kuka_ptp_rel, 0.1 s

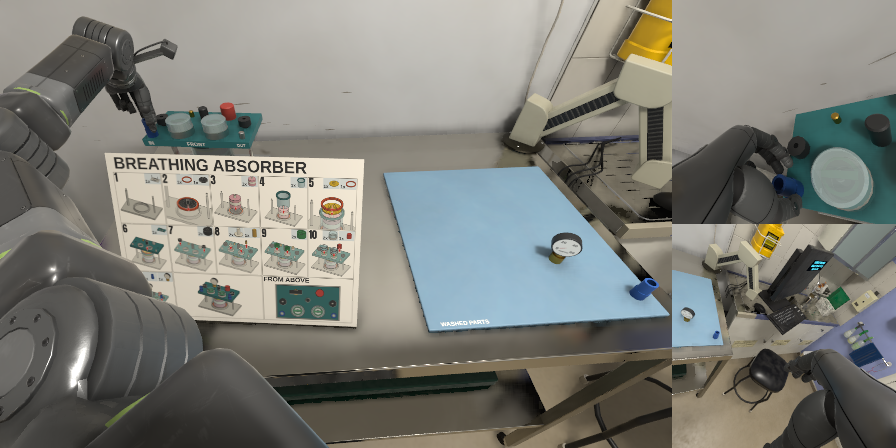R joints 122 65 -61 94 89 -115 28, 364 -385 483, 0 0 -100, 100 0 0, 96, tips 15 -12 123, 21 106 124, 4 106 125, -13 107 122, -28 104 102. L joints 114 90 -104 51 63 -66 35, 293 856 182, 0 1 -100, -31 -95 -1, 31, tips 15 -24 125, 24 -70 125, 6 -70 125, -10 -40 66, -22 -40 60. Torso joints 377. Base. Head 41 45. Camera 52 55 550, 53 46 -71, 66 -75 0

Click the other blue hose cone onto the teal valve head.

L: PTP_REL {A1 0.44, A2 -0.10, A3 0.63, A4 0.02, A5 -0.54, A6 -0.79, A7 -0.30}
L: GRIP(33.1)
